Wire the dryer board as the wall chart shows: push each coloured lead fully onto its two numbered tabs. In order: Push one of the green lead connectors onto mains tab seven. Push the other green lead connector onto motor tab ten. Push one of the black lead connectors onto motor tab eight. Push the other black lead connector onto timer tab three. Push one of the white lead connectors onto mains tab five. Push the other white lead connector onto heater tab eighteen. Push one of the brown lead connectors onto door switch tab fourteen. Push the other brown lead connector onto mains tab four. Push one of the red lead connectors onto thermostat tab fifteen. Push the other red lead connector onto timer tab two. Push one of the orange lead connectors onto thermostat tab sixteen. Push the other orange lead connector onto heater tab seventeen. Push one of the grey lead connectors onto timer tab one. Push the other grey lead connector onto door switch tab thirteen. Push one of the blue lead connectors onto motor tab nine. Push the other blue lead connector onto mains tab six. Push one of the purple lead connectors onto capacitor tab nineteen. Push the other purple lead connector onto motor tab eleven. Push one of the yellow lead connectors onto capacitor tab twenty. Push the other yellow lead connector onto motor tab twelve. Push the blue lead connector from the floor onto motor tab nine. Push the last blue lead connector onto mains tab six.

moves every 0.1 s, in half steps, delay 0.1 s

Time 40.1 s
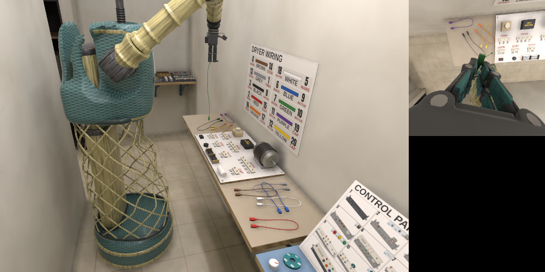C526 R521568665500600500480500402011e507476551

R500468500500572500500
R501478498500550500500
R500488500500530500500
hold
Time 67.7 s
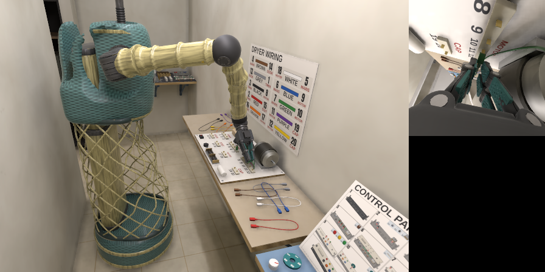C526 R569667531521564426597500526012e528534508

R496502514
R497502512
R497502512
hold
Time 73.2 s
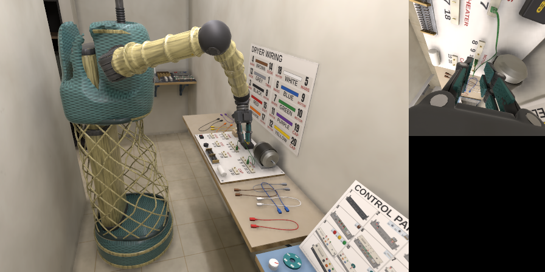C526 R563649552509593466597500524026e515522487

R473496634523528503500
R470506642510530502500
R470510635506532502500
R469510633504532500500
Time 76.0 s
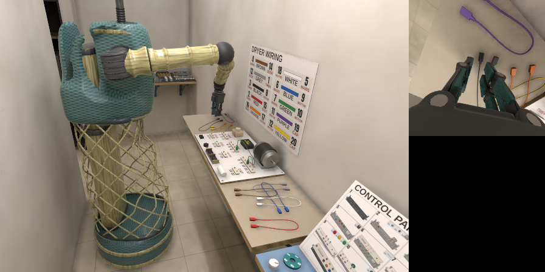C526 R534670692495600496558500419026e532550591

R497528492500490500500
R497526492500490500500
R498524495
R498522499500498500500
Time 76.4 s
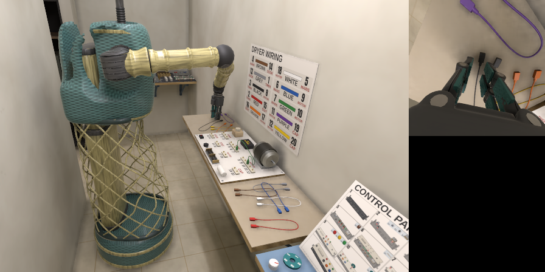C526 R533676690495600496564500423026e532553591

R500518500
R500512500
hold
hold
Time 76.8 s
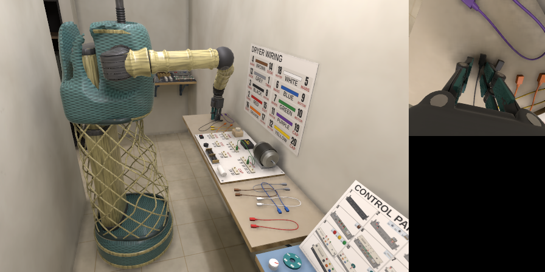C526 R533679690495600496564500423026e532556591

hold
R500504500500500500490
R500504500500500500490
R500504500497500501490
R499502502497500501497
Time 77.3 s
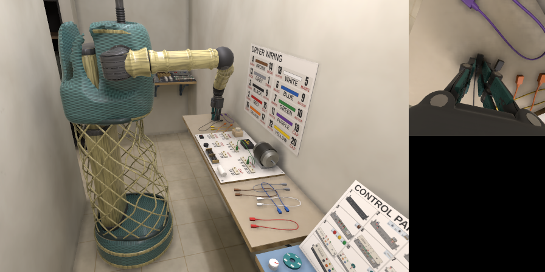C526 R533679690495600496564500423016e532556591

R500502500500500500493
R500502500500500500495
hold
hold
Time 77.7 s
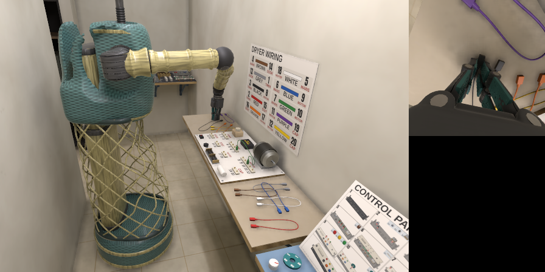C526 R533679690495600496564500423011e532556592

hold
R500502500500500500497
R500502500500500500507
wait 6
R500498500
R500492500
R500480500501502498500
R501470498502504496500
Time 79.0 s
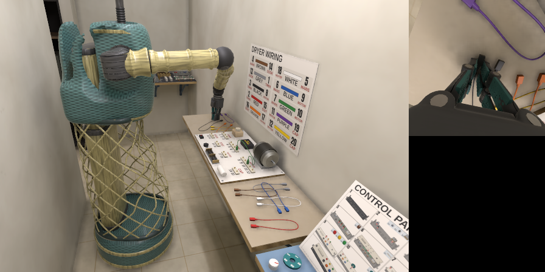C526 R533679690495600496564500423011e532556592

R502458496503508499500
R503450497503512499500
R503442497501514498500
R502434496501518498500
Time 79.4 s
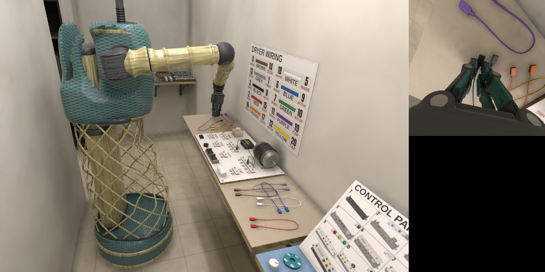C526 R534670689497600498560500420011e532549589

R504420495501522498500
R507412494501524498500
R507402494501526498500
R505394493500530500500
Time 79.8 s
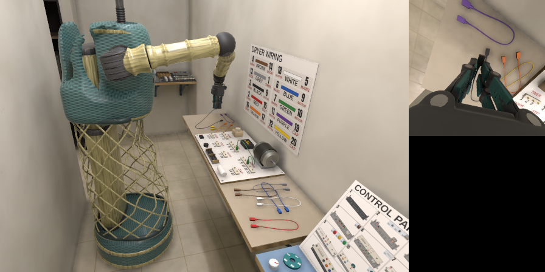C526 R535654688499600499546500411011e532536584

R508382492500534500500
R508374491501538498500
R511366490501542498500
R509360489498544499500
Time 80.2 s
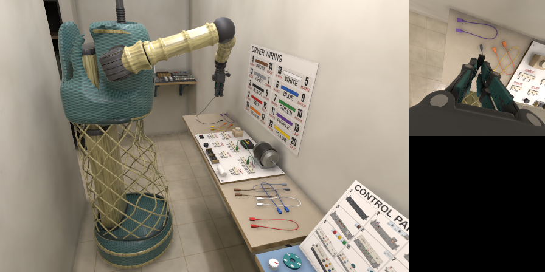C526 R536628687500600500523500403011e529519578

R511356490498546499500
R511358490499548502500e462412477
R507362488499548502500e459416478
R504362486500546500500
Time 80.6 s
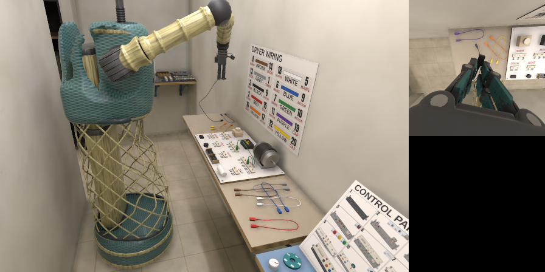C526 R538598684501600500488500401011e521500572

R496372483500544500500
R486384481499542502500
R475398476499538502500
R467408475498534499500
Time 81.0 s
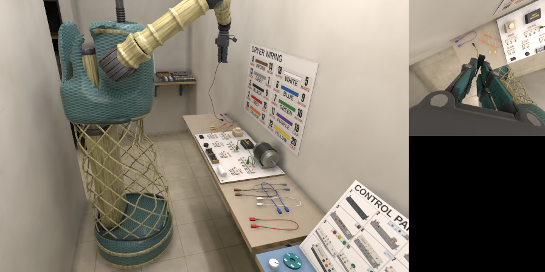C526 R538570681500600500456500410011e512483566

R462420473498530499500
R459428474499526502500
R457440473499524502500
R457450473499520502500
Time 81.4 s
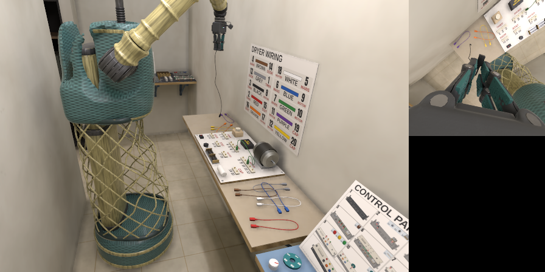C526 R529552675501600500436500423011e502471560

R455460474499518502500
R454470476500514500500
R453480478500510500500
R453488478499508502500
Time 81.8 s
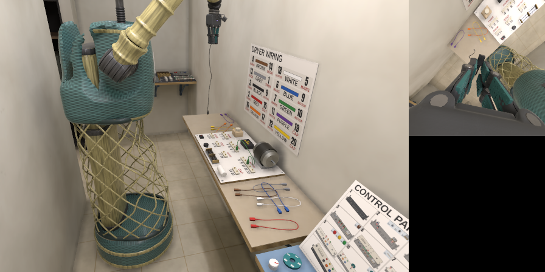C526 R520543669501600500427500432011e494463554

R453498478
R457504479
R461506483
R471506487
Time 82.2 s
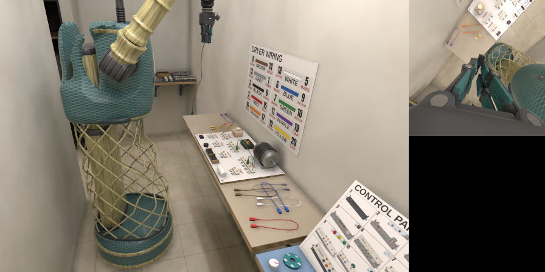C526 R510542664500600500424500435011e489459549

R482504492
R487502494
hold
hold
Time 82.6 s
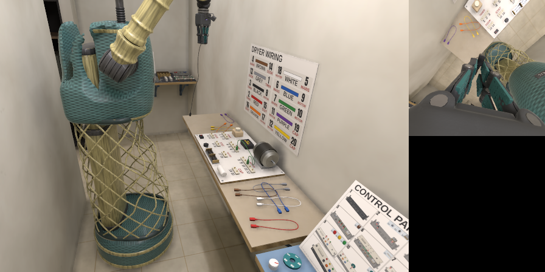C526 R505543662500600500424500435011e487457547

R499500502
hold
hold
hold
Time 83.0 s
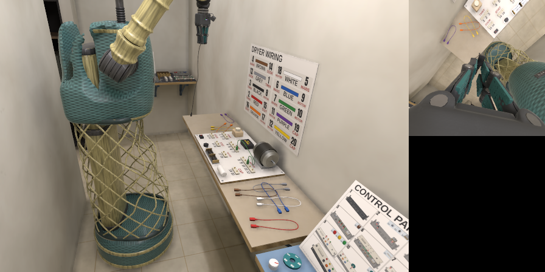C526 R505543662500600500424500435011e487457547

hold
hold
R502508496
R507518490
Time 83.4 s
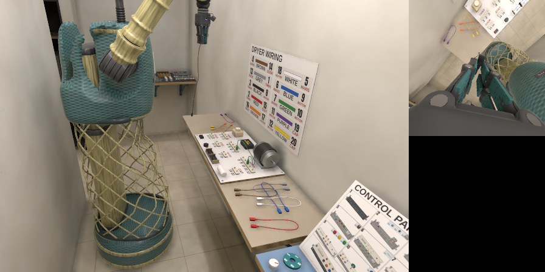C526 R505543662500600500424500435011e487457547

R511532481
R514546471500502500500e518516479
R522562459
R529574447502504501500
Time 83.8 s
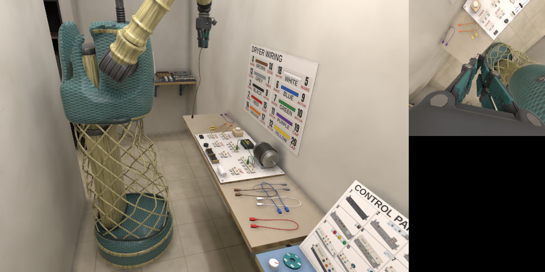C526 R507550658500600500424500435011e490459544

R535576434506508502500
R538574427508510506500
R540570421508512506500
R542568422508512506500
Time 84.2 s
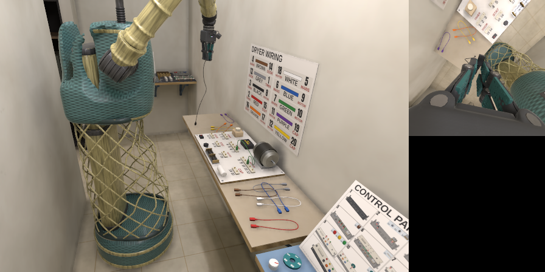C526 R514566645497600503421500439011e495466532

R541568424508512506500
R541570424510512507500
R541570424512512507500e521562411
R541574424514510508500
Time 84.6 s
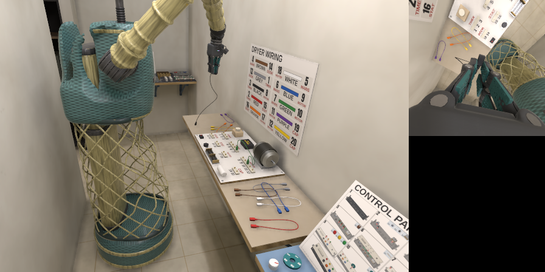C526 R523581628493599511415500447011e500475515

R540576426516510509500
R541576430518508510500
R540576432518508510500
R541576430518510508500
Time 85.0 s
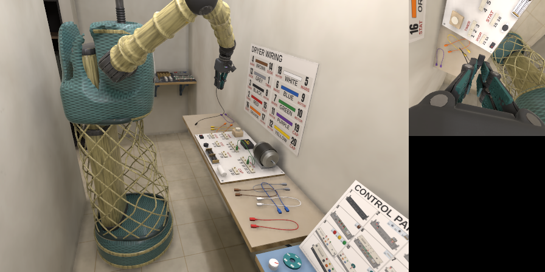C526 R532598612487596524412500453011e504492495

R542576429518510508500
R539576430518510508500
R539578430517508507500
R541578430518508508500
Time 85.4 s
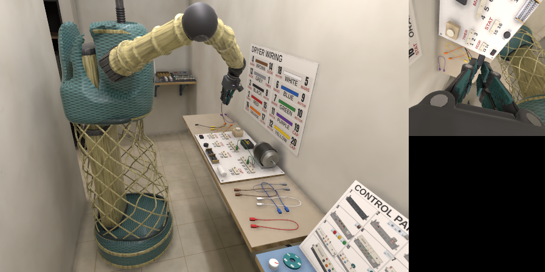C526 R540615596483591538409500459011e503512476

R541576430518510508500
R542576429519510506500
R541576430519510506500
R541578430519510506500
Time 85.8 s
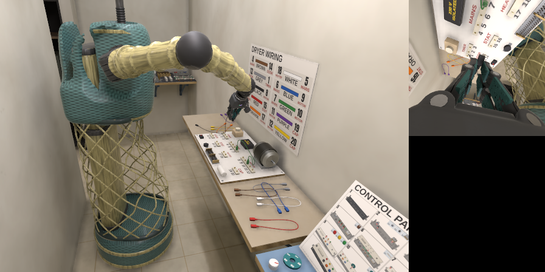C526 R549632581480584551406499465011e499532462

R541578430519510506500
R540578432518508503500
R534578436514508502500
R529576443510506502500
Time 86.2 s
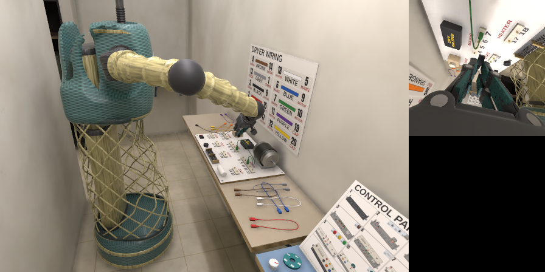C526 R558649565480575564404500471011e494551453

R519566456506504501500
R512554468
R504538480
R503524488
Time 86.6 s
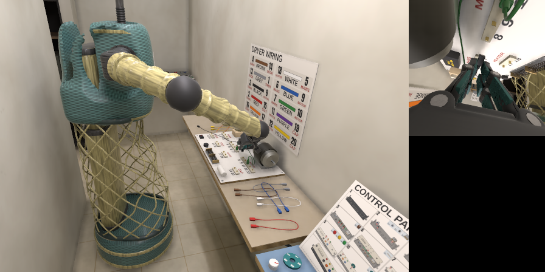C526 R563663555482570569403500474011e492562451

R502510494
hold
hold
hold
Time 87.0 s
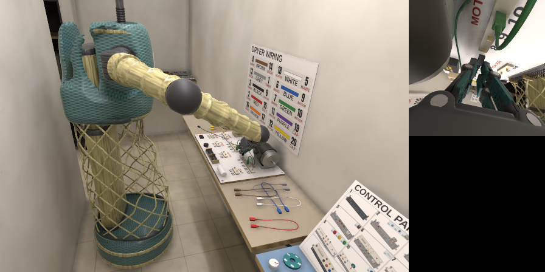C526 R563667553482571568403500474011e492563451

hold
hold
R498500504
hold
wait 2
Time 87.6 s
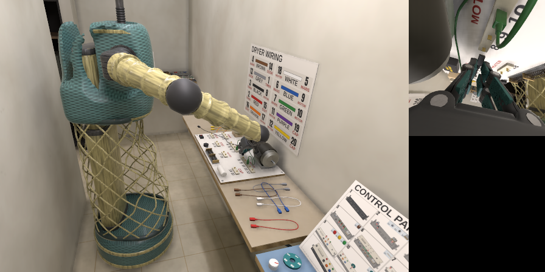C526 R563667553482571568403500474011e492563451

R500504500
R500508500
R500508500
R501506498
R502504496
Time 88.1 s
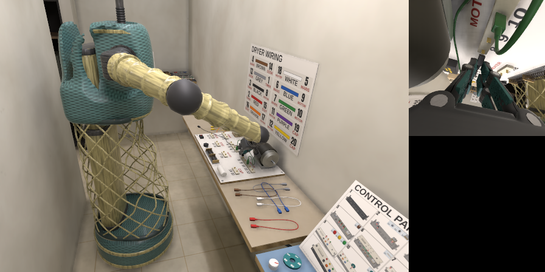C526 R563668553482571568403500474011e492564452

R502500494
R501500492
R503498488
R504498486
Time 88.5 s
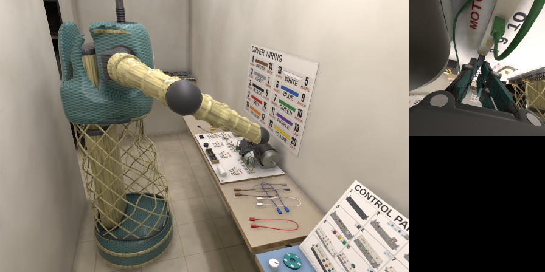C526 R563669553482570569403500474011e492565452

R504498485
R504500485
R504500485
R504502485
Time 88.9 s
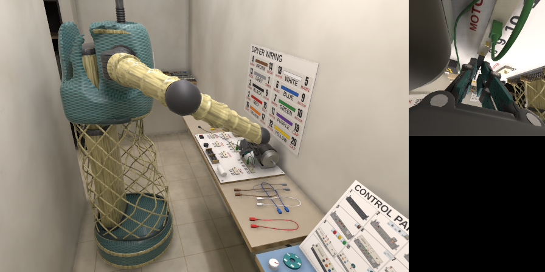C526 R564668551482570569403500474012e492564451

R503502488
hold
R502502494497500501500
hold
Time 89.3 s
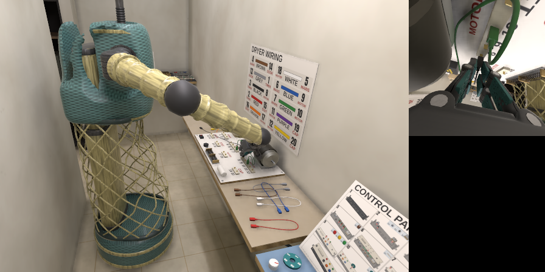C526 R564668550482570569403500474012e491564451

hold
hold
R502502494498500499490
hold
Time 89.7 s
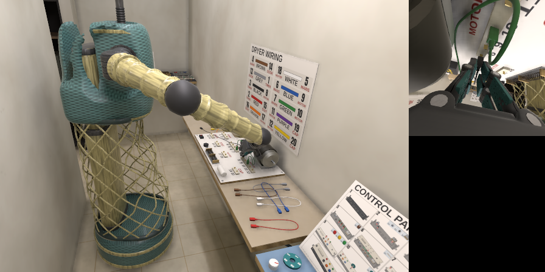C526 R564668549481570569403500474012e491564451

hold
hold
hold
R503502493506500501500
R502502490514500504500
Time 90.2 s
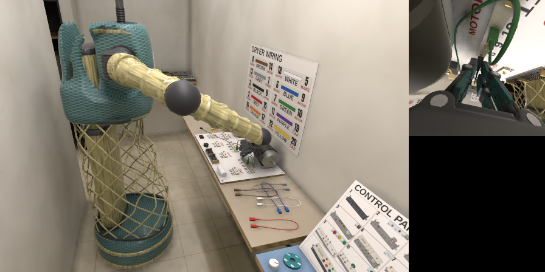C526 R564668549481570569404500474011e491565451

R502506490512502503500
R502510494
R501514498
R501518498
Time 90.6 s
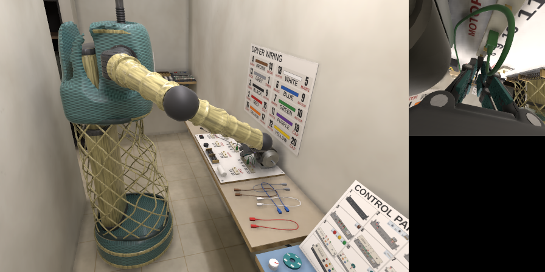C526 R564668549480563575403500474011e490569450

R501520498
R500524500
R500522500
R499526502
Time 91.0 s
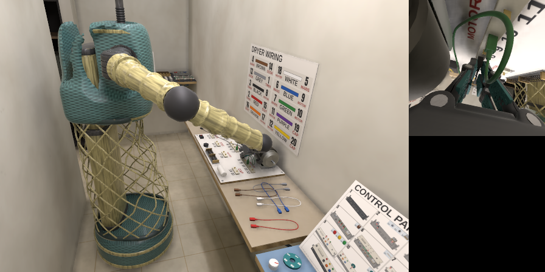C526 R564670549480564575403500474011e490569450

R499532502
R503502499500500500500
hold
hold
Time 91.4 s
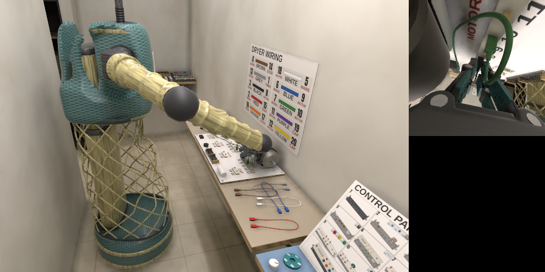C526 R564670549480563575403500474011e490570450

hold
R502502501
R502502501498500499500
R501502498
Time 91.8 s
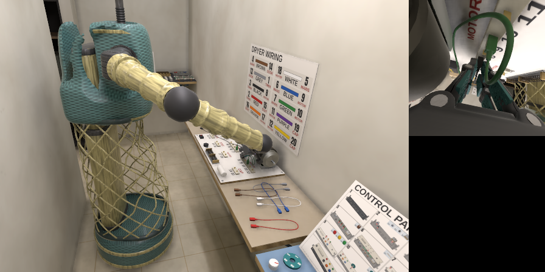C526 R564670549480563575403500474011e490570450

R501500498498500499500
hold
hold
R501498498
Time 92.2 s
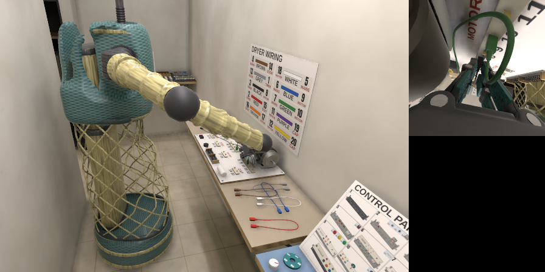C526 R564670549480564574403500474011e490569450

hold
hold
R501498498498500499515
hold
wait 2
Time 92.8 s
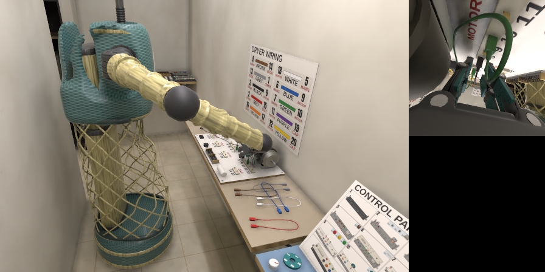C526 R565670548480564574403500474026e490569450

R498492504498498499500
R496480509494492498500
R489456519489482495500
R482430532483468495500
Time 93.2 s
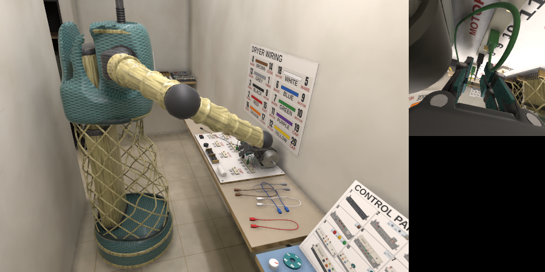C526 R564667549478567571405500470026e491567451

R474424545478452491500
R465438561478438486500
R459462570480428485500
R457482575483424484500
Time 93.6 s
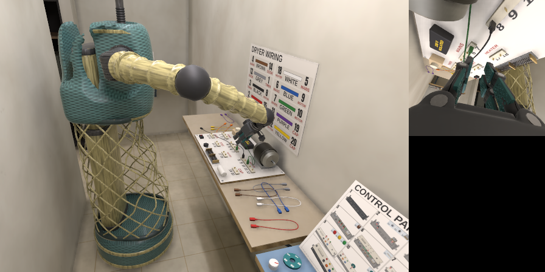C526 R558653560461578549423502437026e499554458

R459496576487422486500
R459502576490424483500
R458504578493424482500
R459504576494424484500e555484591
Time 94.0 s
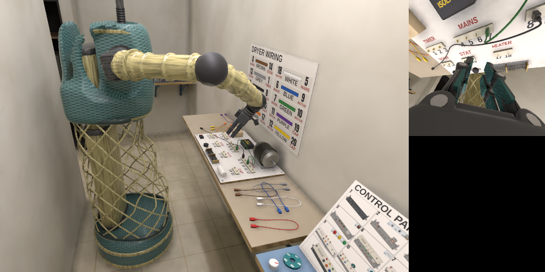C526 R549652576454587516470502405026e514546477

R459504576497424486500
R461506575502424486500
R461506577504424485500
R459504576505426483500
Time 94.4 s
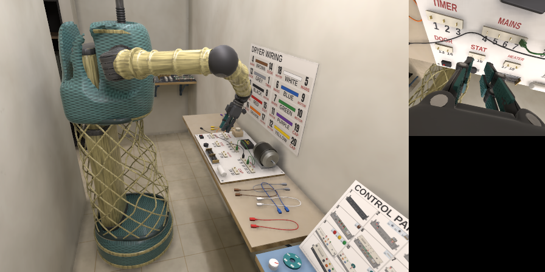C526 R541653592462592490527501404026e525543496

R461504577507424483500
R461504577511424485500
R461504577514426488500
R460504579515426489500e516502564
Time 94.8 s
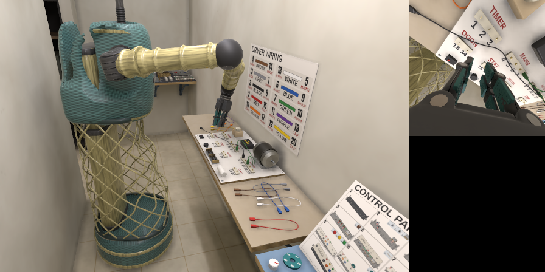C526 R532654609482597481575500434026e531539514

R461504577515426491500e514506558
R461506577516426494500e512508553
R463510576516424498500
R463518571515424500500
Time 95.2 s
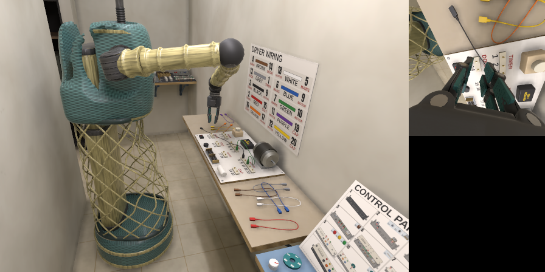C526 R524656626498599486599500485026e535540528

R471532557513430501500
R482552538510436502500
R492556518506450501500
R498546506502466501500
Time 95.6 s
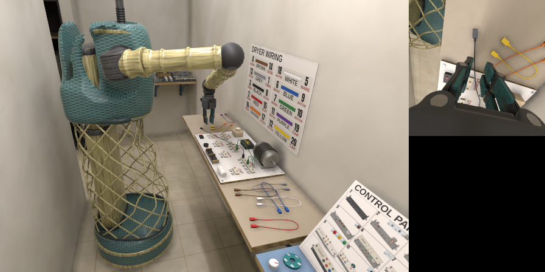C526 R518664637502600494593500536026e537545537

R500528500500482500500
hold
R498502499
hold
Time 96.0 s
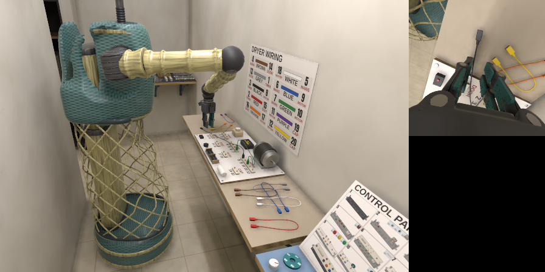C526 R518669637503600495588500547026e537548540

hold
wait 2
R501500498
hold
hold
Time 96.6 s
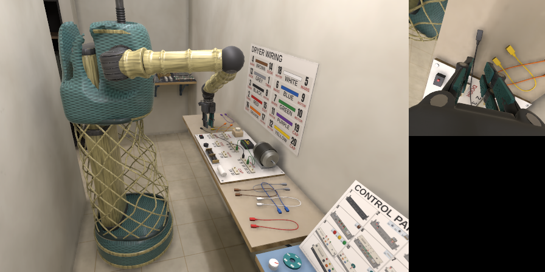C526 R518669637503600495589500546026e537549539

hold
R490508509500496500500
R480518517500494500500
R475522522500492500500e503526528
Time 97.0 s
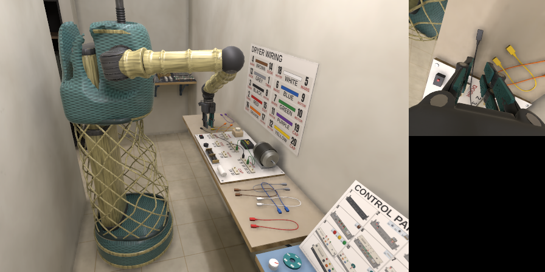C526 R518670637503600495588500547026e537549540

R477520523500492500500
R478520521500494500500
R479522519500494500500
R486522512
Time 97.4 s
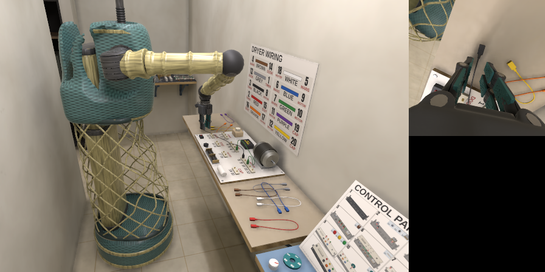C526 R513674642503600495586500552026e538554546

R496520505
R500518500
R498512499
R497506501
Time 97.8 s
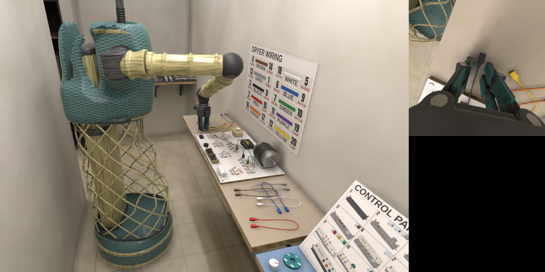C526 R511679643503600495585500553026e538557549

R497506501500500500490
R497506501500500500490
R499506502500500500491
hold
